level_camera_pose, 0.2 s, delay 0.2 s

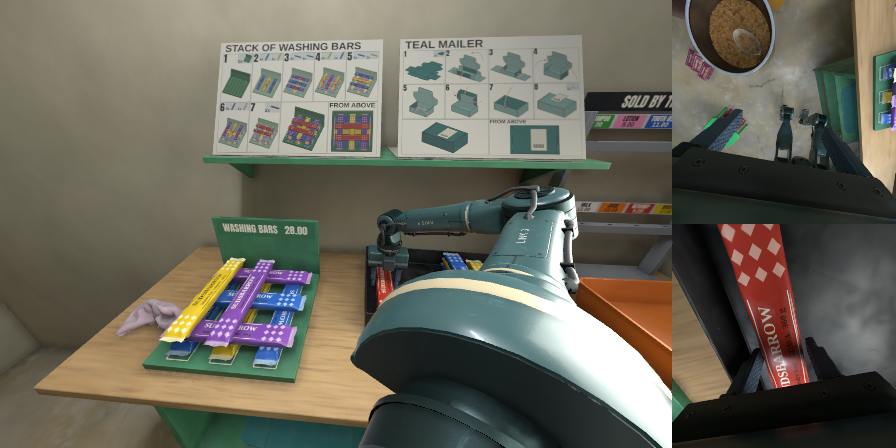R 151 471 550, 0 100 1, 99 0 -12, 59. L -454 146 -53, 0 100 0, 57 0 82, 110. Base. Head -55 26. Camera 507, 0 44 90, 100 0 0
R538618388500600501599500488059 L387537237500600500557500582110 B500500500 E500500

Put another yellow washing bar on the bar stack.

R538607388500600501599500488059
